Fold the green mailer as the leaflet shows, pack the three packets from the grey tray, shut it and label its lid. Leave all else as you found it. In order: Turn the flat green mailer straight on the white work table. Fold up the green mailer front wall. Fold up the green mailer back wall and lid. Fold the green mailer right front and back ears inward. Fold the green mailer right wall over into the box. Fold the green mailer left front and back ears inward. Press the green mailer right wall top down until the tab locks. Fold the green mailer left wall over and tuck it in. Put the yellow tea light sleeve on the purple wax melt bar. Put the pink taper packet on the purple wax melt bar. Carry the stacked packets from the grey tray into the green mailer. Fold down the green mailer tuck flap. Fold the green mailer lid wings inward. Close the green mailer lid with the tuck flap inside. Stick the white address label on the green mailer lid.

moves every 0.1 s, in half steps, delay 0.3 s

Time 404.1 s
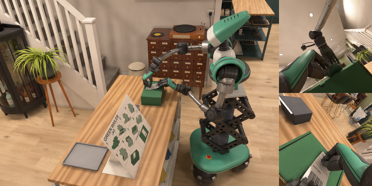C534 R504749649517599501402517493000t513541624i521547624m504551624r487551622l472553609e579699713 L525744647406530518530595494000t515462624i521447626m504447624r488450621l473448609e613758559

Lt500511500m500495501r500491501l500491500
Lm500498500r500494501
hold
L500502500m500499500
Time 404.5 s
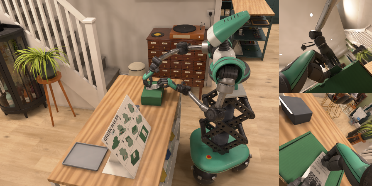C534 R504749649516599501402516493000t513541624i521547624m504551624r487551622l472553609e579699713 L525744647406530518530595494023t515474624i521435626m504436625r488439620l473436610e613758559

L503502500t499504500
L507502499t499503500
L510502499
Rt503510497 L513502499
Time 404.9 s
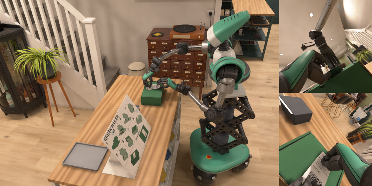C534 R504749649516599501402516493000t512541624i521547624m504550624r487551622l472553609e579699713 L524744647406530518530595494027t516475624i521433626m504434625r488433621l473432610e613758559

L514500498t499502501
L517500498t499501501e503498492
L517500498
Rt503510497 L514500498t498499500
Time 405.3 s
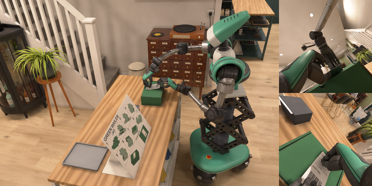C534 R504750649517599501402517493000t512541625i521546624m504550624r487551622l472553609e579699713 L525744647406530518530595494027t516476624i521433626m504434625r488433621l473432610e613759558

Lt499497499
Lt500496499
Lt501497500
hold
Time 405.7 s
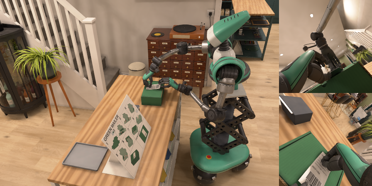C534 R504750649517599501402517493000t512541625i521546624m504550624r487551622l472553609e579699713 L528744646406530518530595494028t515477625i521433626m504434625r488433621l473432610e614758557

L499500501
hold
hold
L496502501
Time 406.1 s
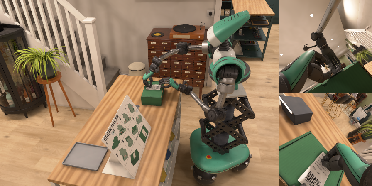C534 R504750649517599501402517493000t512541625i521546624m504550624r487551622l472553609e579699713 L528744646406530518530595494025t515473625i521433626m504434625r488433621l473432610e614758557

hold
hold
hold
R500502503 L523498492
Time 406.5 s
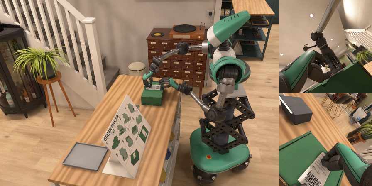C534 R504750649517599501402517493000t512541625i521546624m504550624r487551622l472553609e579699713 L528744646406530518530595494025t515473625i521433626m504434625r488433621l473432610e614758557

R497492506 L546498485t500496500i500504500m500502500r500502500l500503500
R490490510e497486500 L557504479499500496500t500494500i500506500m500505500r500505500l500505500
R483490511 L552514479499500490500t500494500i500506500l500505500
R487500507 L535532484496500481500t500495500i500506500m500505500r500505500l500506500
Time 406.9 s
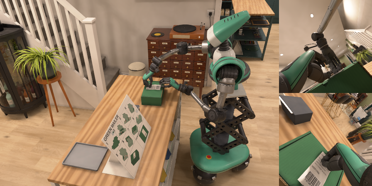C534 R504749649517598501402517493000t512541625i521547624m504551624r487551622l472553609e579699713 L531744645407531518530595494024t515473625i521434626m504434625r488433621l473432610e615758556

R496510501 L517548489494500476500t500495500i500506500m500505500r500505500l500506500
R500516500 L504558493494500473500t500495500i500507500m500505500r500505500l500506500
R499516501 L500556494495500472500t500495500i500507500m500505500r500505500l500506500
R500516500 L494538497496500481500t500495500m500505500r500505500l500505500
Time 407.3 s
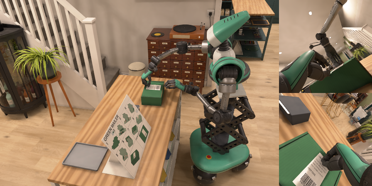C534 R502749651517598501402517493000t513542624i521548625m504552625r487551622l472553609e578698712 L539748642410539518538592493010t515466625i521441626m504440625r488439622l473439610e622758551

Rt503504499i500502500m500502501 L487520501t500495500m500505500r500505500
Rt502504499i500503501m500502501 L481510504t500496499i500503499m500501500r500504500
R504514502t502504499 L481508504t501492497i499505498m500501499
R516514499 L487504501t500494498i499504498
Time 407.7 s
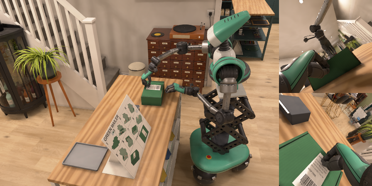C534 R502749651517599501402517493000t512541625i521547624m504550624r487551622l472553609e578698712 L540758641417553516552585490000t515460625i521448626m504446625r488446622l473446610e626758551

R528514495501502499500i501503501
R538516494i501502500
R541516494 Li500504499
R541516494
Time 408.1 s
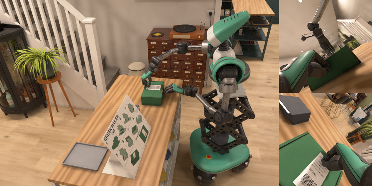C534 R503749650516599501402516493000t512540625i521548625m504551624r487551622l472553609e579698713 L537759641417553516552585490000t514458624i521448626m504448625r488449622l473447610e624758552

R540514493 Lt501496499
R540514493
R540514493i501503501
R540512493
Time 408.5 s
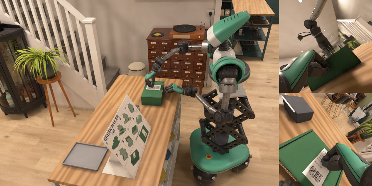C534 R510750649516599501401516494000t512541625i522547625m504551624r487551622l472553609e580699716 L537759641417553516552585490000t514457624i521448626m504448625r488449622l473447610e624758552

R540512493
R540512493t501503498e507500513
R541512494e507498513
R541512494i500502500
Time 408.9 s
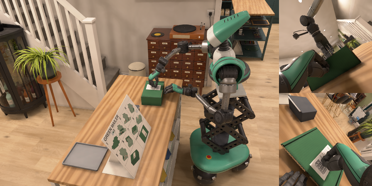C534 R516750648516599501401516494000t513541625i522548625m504552625r487551622l472553609e582700719 L537759641417553516552585490000t514457624i521448626m504448625r488449622l473447610e624758552

R538512494t501504499i500502500
R526512495 Lt501497498
R513504499
R507474504
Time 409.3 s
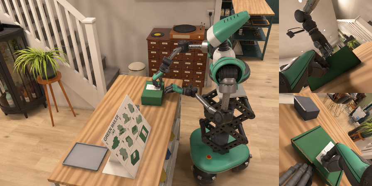C534 R524750646516599501401516494000t512541624i522548625m504552624r487551622l472553609e583699721 L537759641417553516552585490000t514457624i521448626m504448625r488449622l473447610e624759552

R508440512500500500500i501505502 L500498494i500503499
R516424535500500508500t501495500i502511502m500508501r499508501l499507502 L511490462500502500500e506482456
R528434556498498513500t501478501i502527503m500519502r500519502l498518502 L520484424500504497500e514464416
R534446572499500517500t501468501i500533500m500528501r500529500l500526500 L509482398500506497500t500504500i500495500m500493501r499493501l498493501e511446391
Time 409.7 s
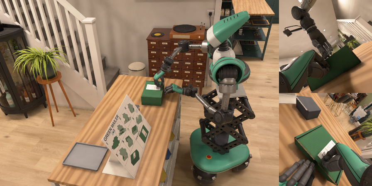C534 R526747646517599501402517494000t512541624i522548625m504552625r487551622l472553609e584699722 L537759641417553516552585490000t514458624i521448626m504448625r488449622l473447610e624759552

R537452575499500517500t501474500i500526499m500520499r501521499l500521499 L491486391500506497500t500518501i500482501m500487501r499482501l497483501e503434388
R537456578501500516500i498515497m500513498l501513499 L477488387500508497500t500526501i501477501m500476501r500479500l499478500
R535456576499500514500i499506498m500506499r500507499l502508498 L471486390499508496500t500522500i500479499m500482500r501480499
R535456576498500515500i499502499 L466478395497510497500m500487500l501490499
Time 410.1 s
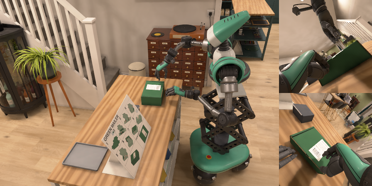C534 R531734658507600501400507494044t514517625i523576629m504576626r487575623l471576611e591694733 L539756626418554519553584488000t514460624i521446626m504444625r487445622l472443610e626752538

R535454576499500517500i500500499r500503500 L457466401499512499500r500493500l501493499
R537454578499500517500t501501500i499499499l500501500 L448456409499514499500l501495499
R534458572498500515500i499499500 L441446416499516499500e461362441
R521474546498500510500 L436444420499518499500e458356457
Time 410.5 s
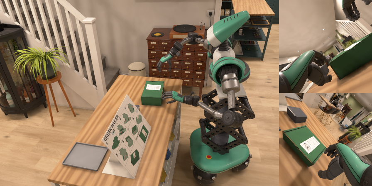C534 R538725673495600500400495494062t514508624i522585626m504584625r487585622l473586609e607692746 L533753604421556525553583483048t514485624i522422625m504422626r488422622l471422610e624734516

R508490517 L439446426500516500500
L459464450501510499500
R499502499501500499500 L484486480
R500500500
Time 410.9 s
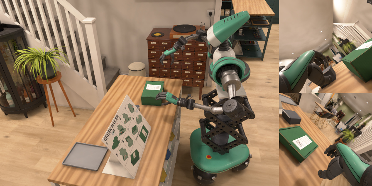C534 R544718685485599499401485494060t515509624i521584626m504584625r487585622l473587609e626689754 L521743588425557534552582476050t514486624i521421625m504421626r488420622l472418609e617707504

hold
hold
hold
hold
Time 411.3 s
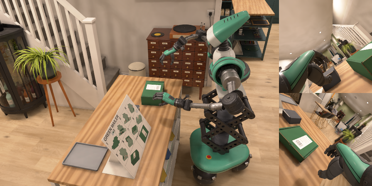C534 R543718685486599500401486494060t515509624i521584626m504584625r487585622l473587609e626689754 L517740584427557537551582475050t514486624i521421625m504421626r488420622l472418609e614695502

L501500499
hold
hold
hold
hold
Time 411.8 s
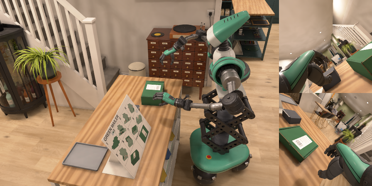C534 R543718685486599500401486494060t515509624i521584626m504584625r487585622l473587609e626689754 L518740584426557536551582475050t514486624i521421625m504421626r488420622l472418609e614695502

hold
hold
hold
hold
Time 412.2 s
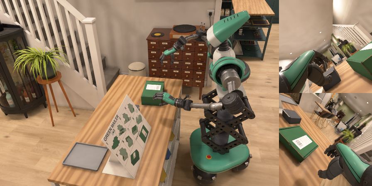C534 R543718685486599500401486494060t515509624i521584626m504584625r487585622l473587609e626689754 L518740584426557536551582475050t514486624i521421625m504421626r488420622l472418609e614695502

hold
hold
hold
hold
